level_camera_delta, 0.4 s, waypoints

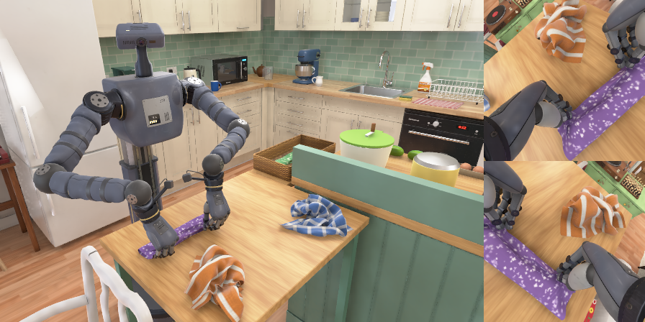R -250 653 827, -21 91 35, 78 37 -51, 0, tips 14 37 125, 22 49 125, 4 50 125, -13 47 121, -28 49 110. L -132 655 947, -35 91 21, -51 -37 77, 0, tips 15 -38 125, 23 -51 126, 4 -49 125, -13 -47 122, -28 -49 109. Base. Camera 679, -1 40 92, 100 2 0

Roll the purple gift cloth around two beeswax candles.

R500500500500500500530t501487500i499522500m500519500r499520500l500519500 L501500501500500500529t499514499i499481500m500480501r500481500l500481501 B500500500
